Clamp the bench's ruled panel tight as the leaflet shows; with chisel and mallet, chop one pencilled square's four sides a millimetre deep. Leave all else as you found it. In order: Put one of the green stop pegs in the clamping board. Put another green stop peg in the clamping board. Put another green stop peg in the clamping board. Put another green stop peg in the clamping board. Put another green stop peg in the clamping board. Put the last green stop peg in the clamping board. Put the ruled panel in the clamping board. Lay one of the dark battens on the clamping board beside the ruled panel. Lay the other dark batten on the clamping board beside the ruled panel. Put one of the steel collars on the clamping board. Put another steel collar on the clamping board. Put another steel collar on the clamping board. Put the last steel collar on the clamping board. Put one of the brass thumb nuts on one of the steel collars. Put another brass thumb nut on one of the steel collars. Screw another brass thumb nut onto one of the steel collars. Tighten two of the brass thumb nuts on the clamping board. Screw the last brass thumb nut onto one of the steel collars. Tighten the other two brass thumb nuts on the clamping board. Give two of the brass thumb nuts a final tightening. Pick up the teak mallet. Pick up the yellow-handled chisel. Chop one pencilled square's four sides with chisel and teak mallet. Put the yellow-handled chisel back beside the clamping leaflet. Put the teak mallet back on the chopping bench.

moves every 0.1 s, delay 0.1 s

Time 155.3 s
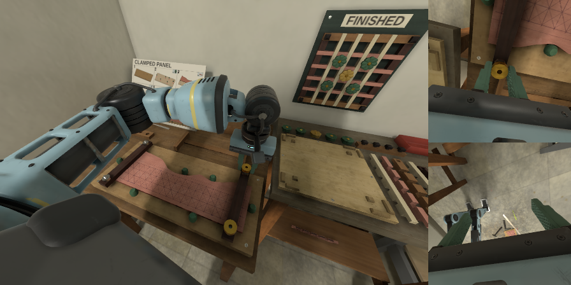C541 R617574235500600500588500452110e627539161 L527594323500600500407500535029e450545330 E529541

L500501501
hold
hold
L500500501500500500510
hold
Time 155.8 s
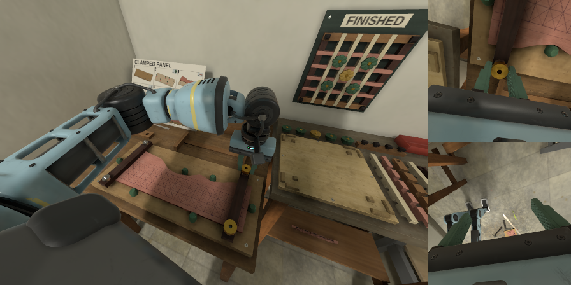C541 R617574235500600500588500452110e628539161 L527594323500600500407500535029e450545330 E529541

hold
hold
L498492500
L496478502
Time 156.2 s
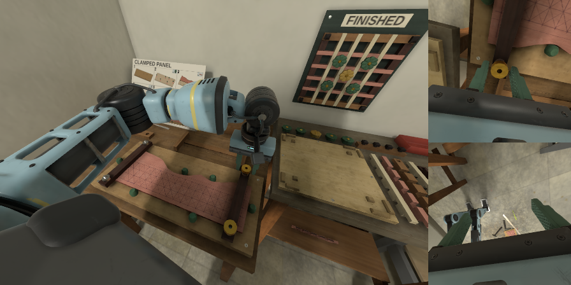C541 R617574235500600500588500452110e627539161 L526594323500600500407500535039e450545330 E529541

L484473507500500500504
L466479513500499500500
L453488518
L448494520500498500500
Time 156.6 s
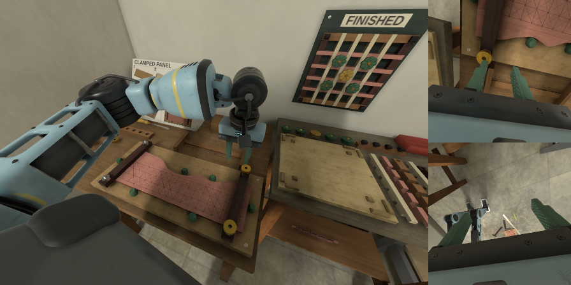C541 R617574235500600500588500452110e627539161 L516584327500600500406500535043e442541330 E529541

L448498520e449498495
L449500520500499501500
L449500520500499501500
L448501520500498501500
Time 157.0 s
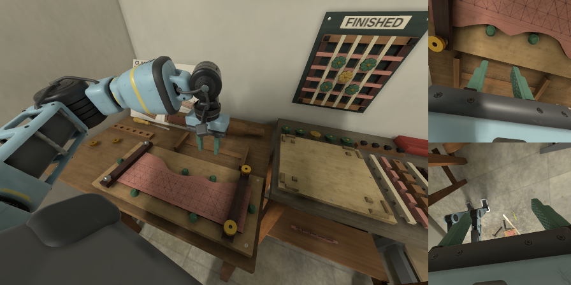C541 R617575235500600500588500452110e628540161 L491584337500600500405500533043e416542328 E529541

L448500520500498500500
L449500520500498500500
L449500520
L449500520500499501500
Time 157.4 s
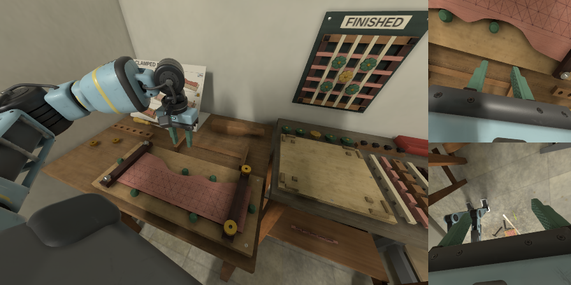C541 R617575235500600500588500452110e628540161 L469584346500600500405500530043e397544320 E529541

L448500520500498501500
L448500521500498500500
L449499521
L449499520500499500500
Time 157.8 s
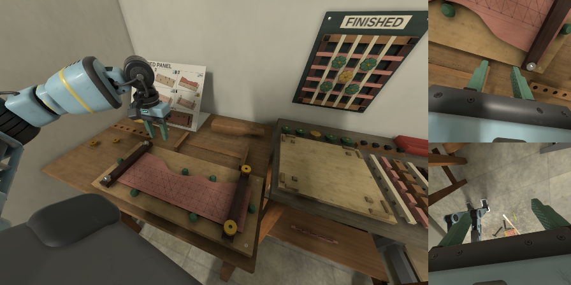C541 R617575235500600500588500452110e628540161 L449584354500600500404500528043e387545313 E529541

L449500520500498501500
L449500520500498501500
L449501520500498500500
L449502520
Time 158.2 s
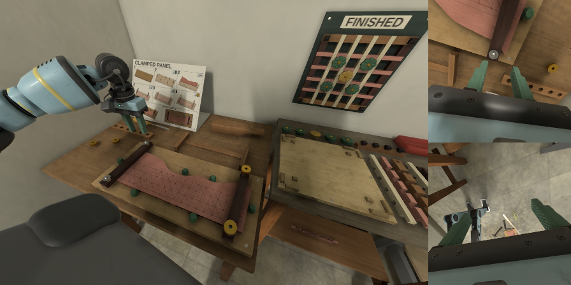C541 R617575235500600500588500452110e628540161 L427584362500600500403500526043e379546306 E529541

L449506520501498500500
L451513520
L454522518500498501500
L458530517500498501500
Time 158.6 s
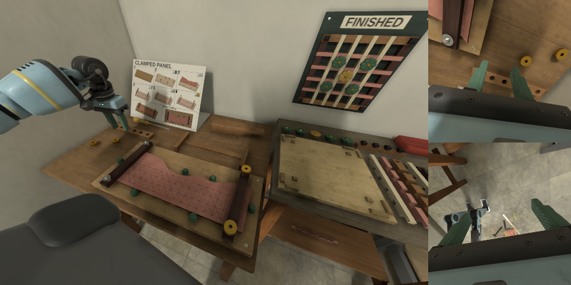C541 R617575235500600500588500452110e628540161 L403590372500600500403500523043e374547301 E529541

L465532514
L474530510501499500500
L484522506
hold
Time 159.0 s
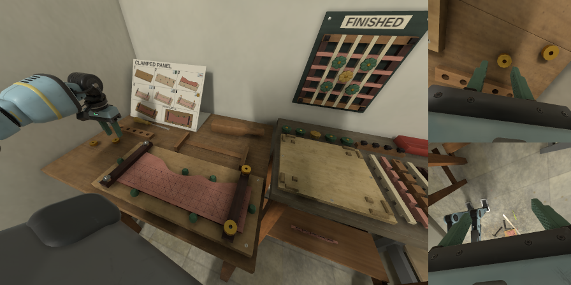C541 R617575235500600500588500452110e628540161 L392601376500600500402500522043e374548301 E529541

L500502500
hold
L500500500
L499504499
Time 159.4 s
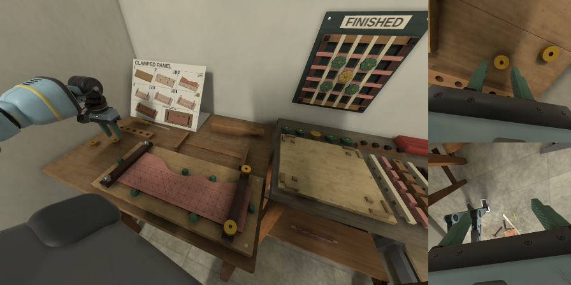C541 R617575235500600500588500452110e628540161 L391603377500600501402500522043e374549301 E529541

L499510497499499501500
L498514496
L499515498
L499511499
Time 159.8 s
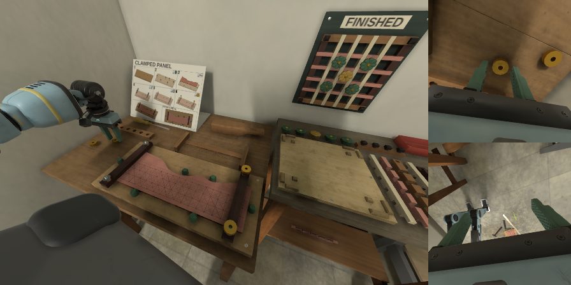C541 R617575235500600500588500452110e628540161 L391607376499600500402499521043e374549301 E529541

L500505500
hold
hold
L500500500500500500460
L500500500500500500460
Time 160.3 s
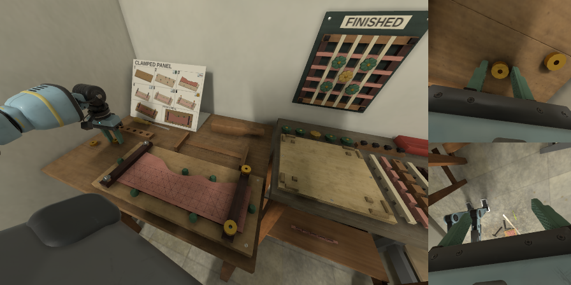C541 R617575235500600500588500452110e628540161 L390609375499600500402499521043e374550300 E529541

L500500500500500500464
hold
hold
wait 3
R496499504500495500460 L502486500500499500500
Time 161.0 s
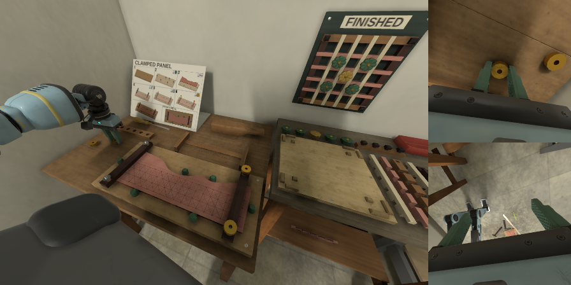C541 R617575235500600500588500452110e628540161 L390609375499600500402499521029e374550300 E529541

R491498508500489500460 L503473499500496500500
R485498513500482500460 L507468498500485500500
R480497519500475500460 L512470497500474500500
R474496525500467500465 L520470495500464500500
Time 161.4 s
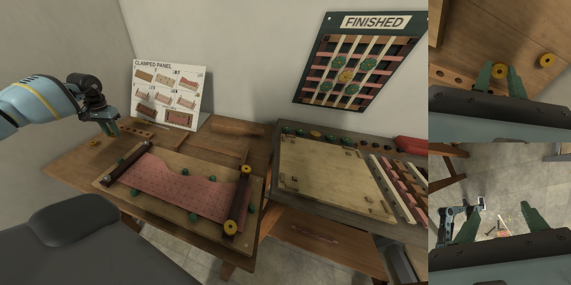C541 R611574241500600500597500476060e629536168 L394597375500600500400500500029e373548300 E529541

R470497529500462500500 L526471493500457500500
R468498530500460500500 L533480491500456501500
R469499530500460500500 L538491489500457501500
R469500530500461501500 L541498488500457500500
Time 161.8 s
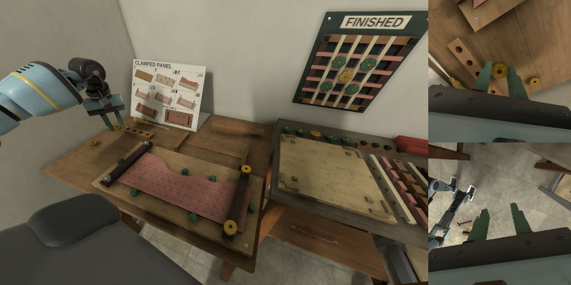C541 R600573252500600500596500527040e630532180 L405588371499600500415499447029e374547302 E529541

R469501530500461501500 L542500488500457500500
R468502530501460500500 L543500487500457500500e507498509
R467504531501458500500 L544502487501457500500
R465505533500456500500e488496548 L542502488501458500500
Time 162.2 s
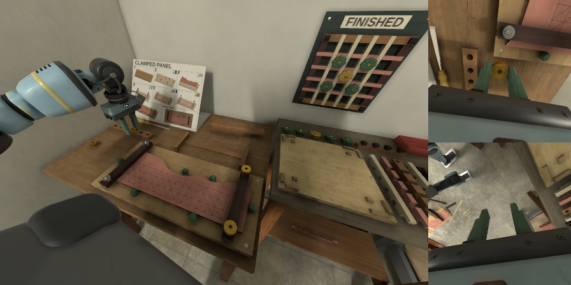C541 R586573265500600500564500577040e629528199 L423588366499600500463500407029e377547305 E529541

R464506535500455500500e484496549 L535506490500463500500
R463506536501453501500e481499548 L528508492500469500500
R463506536501453501500e478501547 L519508494500478499500
R463506535501453500500 L512505496500486499500
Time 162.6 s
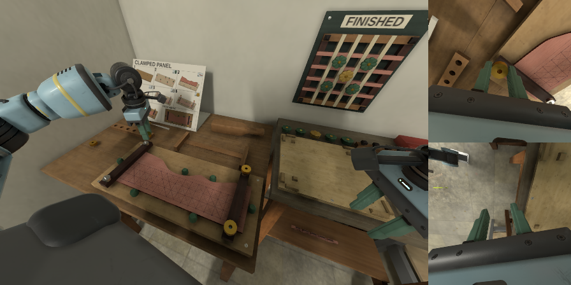C542 R570576280500600499501501600040e622527220 L437590362499600500513500401029e382548309 E529541

R462506535501453500500 L506502498
R463507535501453500500 L502501499500498500500
R463508535501452500500e468507539
R463509535501452500500e465507537
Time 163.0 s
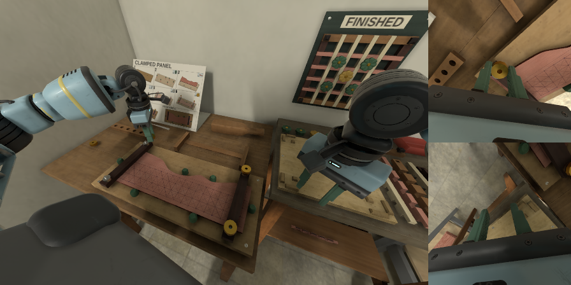C541 R552579298500600500429500571040e607530244 L440592361500600500522500402029e383548310 E529541

R464511535500453500500e464510534
R465512534501454501500e463510531
R467513532501456501500e463510526
R470513529501459500500e464510523
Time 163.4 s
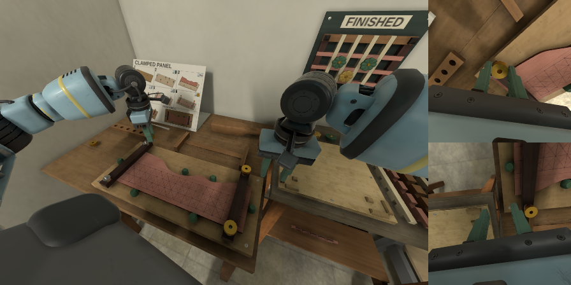C541 R539584311500600500402500518040e595533255 L440592361500600500522500402029e383548310 E529541

R475512524501466500500e470509517
R481510519501474500500
R488508514501481500500 L500500500
R492505509501488500500
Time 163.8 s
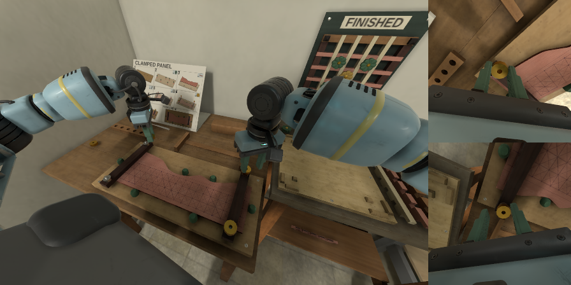C541 R529589320500600499404500471040e581537263 L440592361500600500522500402029e383549310 E529541

R497501505501494500500
R499500501
hold
hold
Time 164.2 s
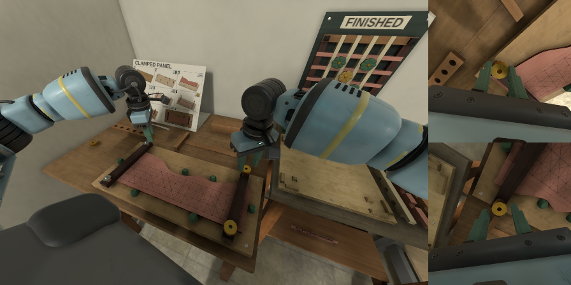C541 R527589322500600500407501463040e578539264 L440592361500600500522500402029e383549310 E529541

R500506502 L493500499500501500500
R500512503 L487501497500502500500
R500515502 L485502496500502500500
R500513501 L487502496499502500500
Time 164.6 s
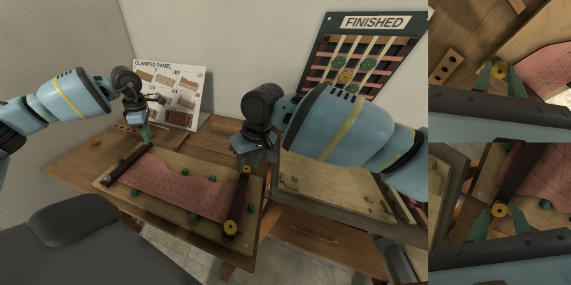C541 R527594323500600500407500463040e578541265 L435592360500600500520500402029e380548307 E529541

R500507500 L492502497
L497502499500501500500
L500503500
L500504500
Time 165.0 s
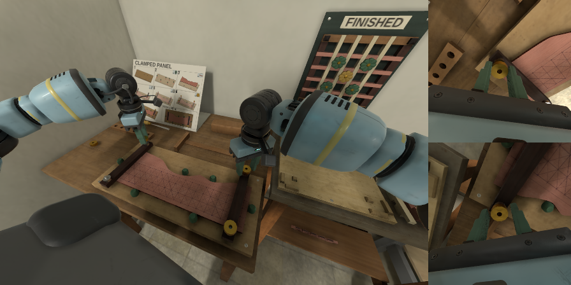C541 R527595323500600500407501464040e578542265 L433593359500600500518500402029e379548306 E529541

L500504500
L500503500
hold
hold
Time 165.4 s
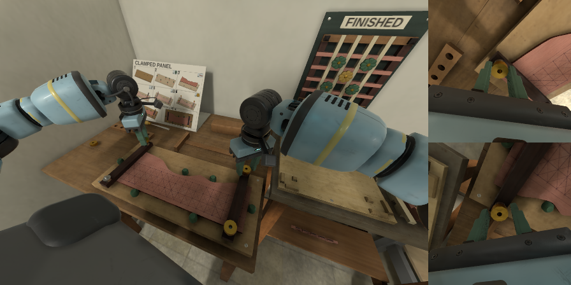C541 R527595323500600500407501464040e578542265 L433595359500600500518500402029e378549306 E529541

R500501500499523500460e499497500 L500500500500523499500
R500501500499547500500 L500500500500547499500
R500500500500557500500 L500500500499557499500
R500499500500557500500e500497500 L500500500499558500500
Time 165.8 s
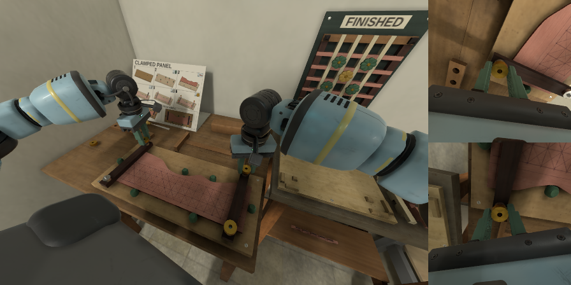C541 R527595323500600500400500507029e578541265 L433595359500600500474500403029e378549306 E529541

R501499500499557500500 L500500500499557500500
R501499500499558500500e500497500 L500500500499557500500
R501499500499558500500 L499500500499557500500e500499500
R501499500499558499500 L499500500499558500500
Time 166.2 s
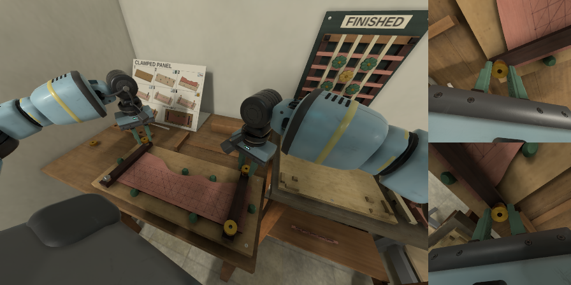C541 R527595323500600500440500580028e578540265 L433594359500600500410500456029e378549306 E529541

R501500500499557499500 L499500500499558500500
R501500500499557499500e500496499 L499500500499557499500
R501500499499558499500 L499500500499557499500
R501500499498558500500 L499500500500557499500
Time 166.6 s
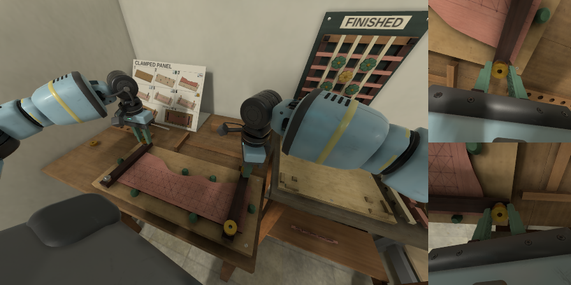C541 R527596323499600500520500598028e578539265 L433595359500600499408500538029e379549306 E529541

R501500499498558500500e499495500 L499500500500558499500e499498499
R501500499498557500500 L499500500499558499500
R501500499498557500500 L499500500499557499500
R501500499498558500500e499496500 L499500500499557499500
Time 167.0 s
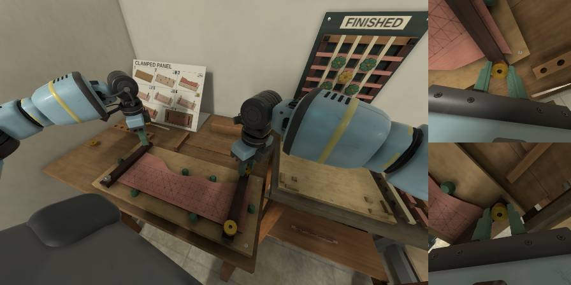C541 R527596323499600501592500540028e578538264 L433595359500600500479500598029e379549306 E529541

R500500499498558500500 L499500500499558499500
R500500499498557501500e499494499 L499500500499558499500e499497500
R500500499499557501500 L499500500499557500500
R500500499499558500500 L499500500499557500500
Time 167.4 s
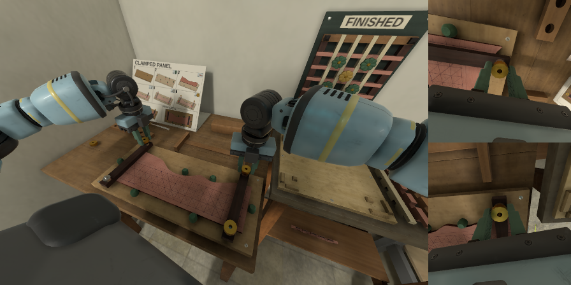C541 R527596323499600501590501457028e577535264 L433595359500600500560500580029e378549306 E529541

R500500499499558500500e499495499 L499500500499557500500
R500500499499557500500 L499500500499557500500
R500500499499557500500e497492500 L499500500499558500500
R500500499499557500500 L499500500499558500500
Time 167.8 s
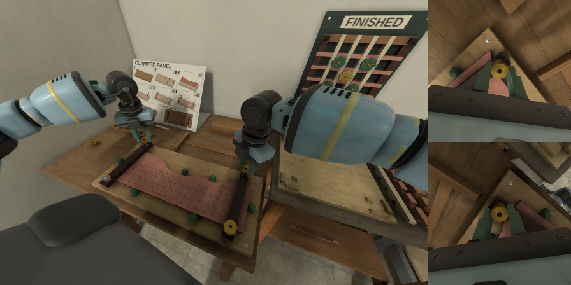C541 R527595323499600501527501404028e577532264 L433595359500600500600500507029e378549306 E529541

R500500499499555500510 L499500500499555500510
R500500499499519500509e499498500 L500500500500519500509
R500500500500474500500 L500500500500474500500
R499500500500449500500e500505501 L500500500500449500500
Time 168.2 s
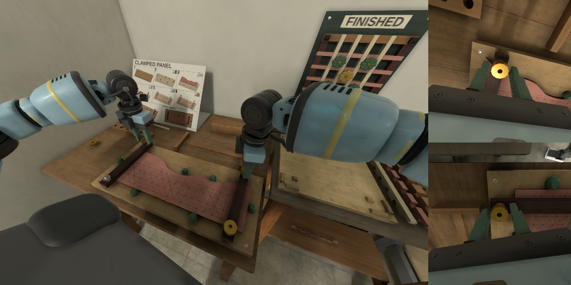C541 R527595323500600501492501400037e577531264 L433595359500600500596500472038e378549306 E529541

R500500500500443500500 L500501500500443501500
R500500500501442500500e502506500 L500500500500442501500
R500501500501443500500 L500500500500442500500e499497500
R500499500501443500500 L500499500501443500500
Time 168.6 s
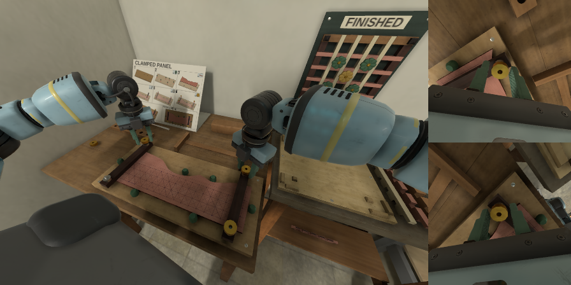C541 R527596323499600501568501427037e577534264 L433595359500600499585501553038e379549306 E529541

R500499500500442500500e500505501 L500499500501443501500
R500500500500442500500 L500501500500442501500
R500501500500443500500e499504501 L500500500500442500500
R500500500501443500500 L500499500501443500500
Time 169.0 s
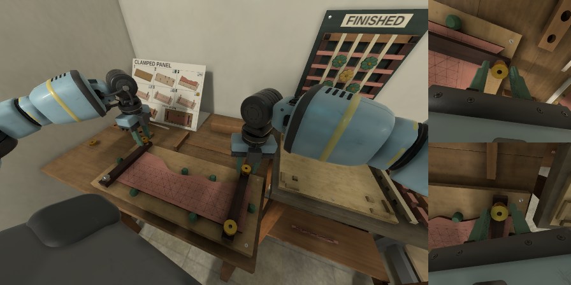C542 R527595323499600500599501514037e577536264 L433594359500600499505501600038e378548306 E529541

R500500500501443500500 L500500500501443501500
R500501500500443500500e500504500 L500501500500443501500
R500500501500442500500 L500500500500443500500
R500499500501442500500e500500500 L500499500501442500500
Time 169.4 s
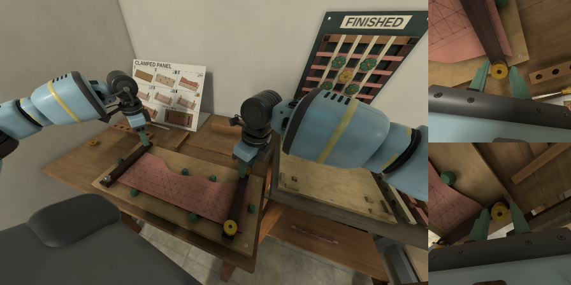C541 R527596323500600499563501578037e577538264 L433595359500600500436500577038e378549306 E529541

R500500499501443501500 L500500500501442501500
R501500500500443500500 L501500500500443501500
R500501500500443500500e499504501 L501501500500443500500
R499500501501443500500 L500500500500443500500
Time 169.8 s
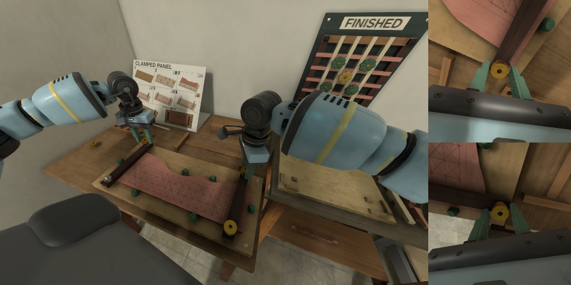C541 R527596323500600499483501599037e578540265 L433595359500600500400500502038e378549306 E529541

R500499500501442500500e501501500 L499499500500442501500e500498500
R500499500501442500500 L500499500500442501500
R500500500501442500500 L500500500501443501500
R500501500500443500500e501502499 L500500500501443501500
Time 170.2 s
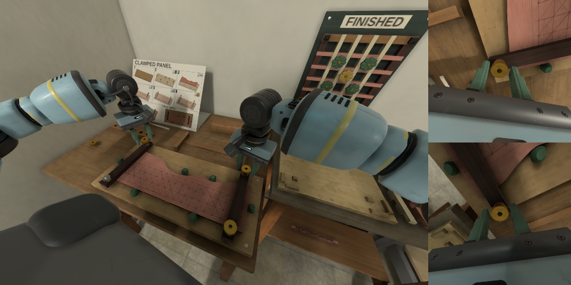C541 R527595323500600500414500552037e577540265 L433594359500600500433500426038e378548306 E529541

R500500500500443500500 L500500500500443500500
R500500500501443501463e501499500 L500500500500443500463
R500500500500472501500 L500500500500472500500
R501500500500518500500 L500500500500518500500
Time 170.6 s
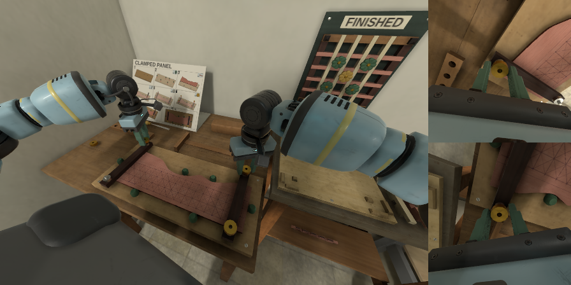C541 R527596323500600500403500475029e578541265 L433595359500600500506500400029e378549306 E529541

R500500500500548500500 L500500500500548500500
R500500500499557500500e498498501 L500500500500557500500
R500500500499558500500 L500500500499558499500
R501500500499558499500 L500500500499557499500
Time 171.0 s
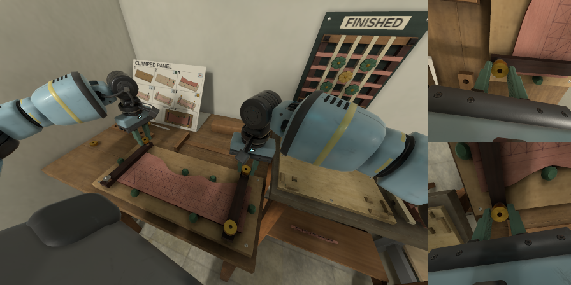C541 R527597323500600500413500549029e578542265 L433595360500600500435500424029e379549306 E529541

R501500500499558499500e499495500 L500500499500557500500
R501500500499557499500 L500500499500558500500
R501500500499557499500 L500500499499558499500e499497500
R501500500499558500500 L500500499499557499500
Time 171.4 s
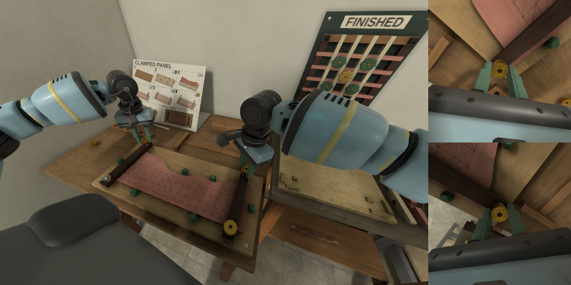C541 R527596323500600500480500598029e578540264 L433595359500600500400500500029e379549306 E529541

R501500499498558500500e498496501 L499500499499557499500
R501500499498558500500 L499500499499558499500
R501500499498557500500 L499500499499557499500
R501500499498557500500e498496501 L499500499499557500500
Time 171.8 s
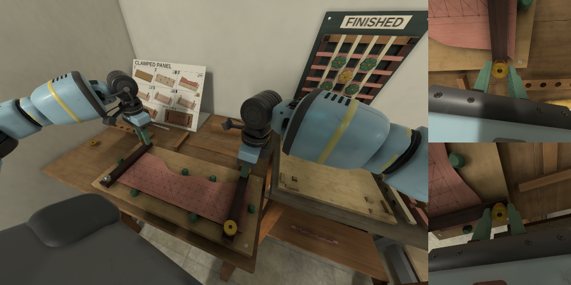C541 R527596323499600501561500580029e578539264 L433595359500600500434500575029e378549306 E529541

R501500499498558500500 L499500499499557500500
R501500499498558500500 L499500500499558500500
R501500499498558500500e500496499 L498500500499558500500
R500500499499557500500 L498500500499557500500
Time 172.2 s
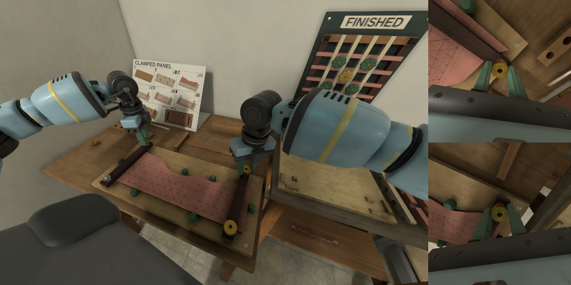C541 R527596323500600500600500506029e577537264 L434595359500600501514499599029e378549306 E529541

R500500499499557500500e500494499 L498500500499557500500
R500500499499558500500 L498500500499557500500
R500500499499558500500e499493499 L499500500499557500500e500496501
R500500499499557500500 L499500501499558500500
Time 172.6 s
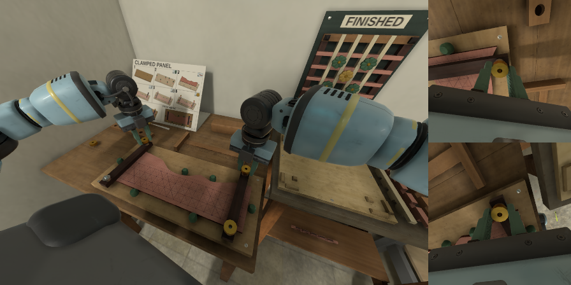C541 R527596323500600501577501437029e577535264 L433595359500600500577500564029e378549306 E529541

R500500499499557500500e499494499 L499500501499558500500
R500500499499558500500 L499500501499557500500
R500500499499558500500e498492499 L499500501500557500500
R500500499499547500500 L499500501500547500500
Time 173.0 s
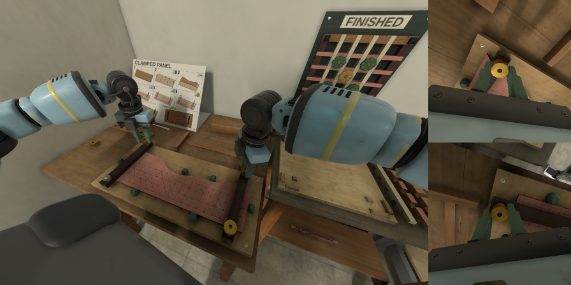C541 R527596323500600501492501400029e577532264 L433595359500600500596500474029e378548306 E529541

R500500499499524500500 L500500501500525500500
hold
hold
R499500499499477500510 L500500501500476500510
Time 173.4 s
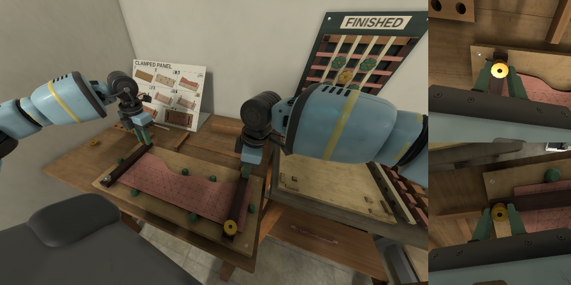C541 R527596323500600502471501404029e576531264 L433595359499600500588500453029e378549306 E529541

R499500500499453500508e499504501 L500500501500452500508
R500500500500443500500 L500500501501442500500
R500500500500442501500 L500500500501442500500
R500500500500442501500e502507501 L500500500500442501500
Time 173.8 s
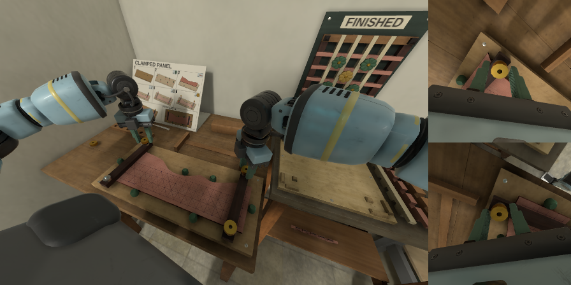C541 R527596323500600501536501407037e577533264 L433595359500600500599500517037e378549306 E529541

R500500500501443500500 L500500500500442501500
R500500500501443500500 L500500500501443500500
R500500500500442500500e499504501 L499500500501443500500
R501500500500442500500 L500500500500442500500
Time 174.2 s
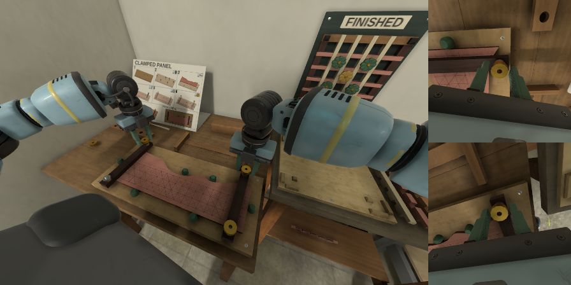C541 R527596323499600500594501466037e578536264 L433595359500600500552500586037e378549306 E529541

R500500500501443500500 L500500500500442501500
R500501500501443500500e500504501 L500501500500443501500
R500500500501443500500 L500500500501443500500e500498501
R500499500500442500500 L500499500501443500500
